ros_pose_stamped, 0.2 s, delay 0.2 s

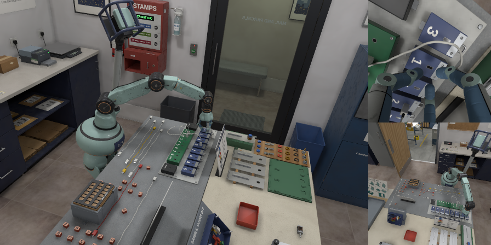R 626 198 961, 7 0 -100, 100 -1 7, 26, tips 0 -21 147, 18 10 147, -18 11 146. Base. Camera 885 -1425 2023, -21 82 -53, 95 30 8
pose: {position: {x: 0.6261, y: 0.1984, z: 0.9606}, orientation: {x: 0.711, y: 0.702, z: 0.025, w: 0.025}}
gripper: {position: 0.0255}
thumb: {thumb_x: 0.0000, thumb_y: -0.0208, thumb_z: 0.1466}
index: {index_x: 0.0179, index_y: 0.0102, index_z: 0.1466}
middle: {middle_x: -0.0179, middle_y: 0.0107, middle_z: 0.1463}
base: {forward: 0.0000, left: 0.0000, turn_left: 0.000}

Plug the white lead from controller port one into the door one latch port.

pose: {position: {x: 0.6263, y: 0.1988, z: 0.9635}, orientation: {x: 0.711, y: 0.703, z: 0.001, w: 0.003}}
gripper: {position: 0.0148}
thumb: {thumb_x: 0.0000, thumb_y: -0.0117, thumb_z: 0.1466}
index: {index_x: 0.0182, index_y: 0.0108, index_z: 0.1462}
middle: {middle_x: -0.0112, middle_y: 0.0063, middle_z: 0.1464}
base: {forward: 0.0001, left: 0.0001, turn_left: 0.000}
